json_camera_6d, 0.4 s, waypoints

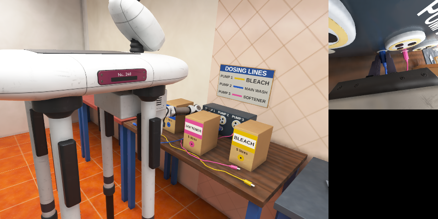R 402 137 1503, 78 60 16, 52 -49 -70, 16. Base. Camera 624, 5 -95 -30
{"arm": {"position": [0.402, 0.137, 1.503], "rotation": [0.344, -0.631, 0.696, 0.516, -0.492, -0.701], "gripper": 0.016}, "base": [0.000, 0.000, 0.000]}

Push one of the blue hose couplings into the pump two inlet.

{"arm": {"position": [0.400, 0.136, 1.501], "rotation": [0.352, -0.629, 0.693, 0.511, -0.491, -0.705], "gripper": 0.034}, "base": [0.000, 0.000, 0.000]}
